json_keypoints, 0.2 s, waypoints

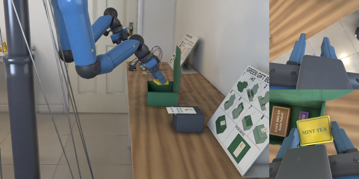R 522 24 940, 58 2 -82, 3 -100 0, 69. L 429 327 1031, 42 1 -91, -79 -50 -37, 34. Base. Camera -14 -1402 1304, 27 93 -27, 96 -27 2
{"right": {"points": [452.8, 21.3, 1037.6, 520.5, 68.4, 939.9, 523.5, -20.5, 939.5]}, "left": {"points": [378.5, 326.1, 1140.0, 407.6, 313.4, 1021.2, 450.2, 340.4, 1041.1]}, "base": [0.0, 0.0, 0.000]}

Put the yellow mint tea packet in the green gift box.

{"right": {"points": [453.4, 24.9, 1037.3, 521.1, 70.9, 939.3, 524.0, -16.5, 939.3]}, "left": {"points": [379.2, 329.7, 1138.5, 408.2, 316.9, 1019.7, 450.9, 343.9, 1039.5]}, "base": [3.2, 25.1, -0.027]}
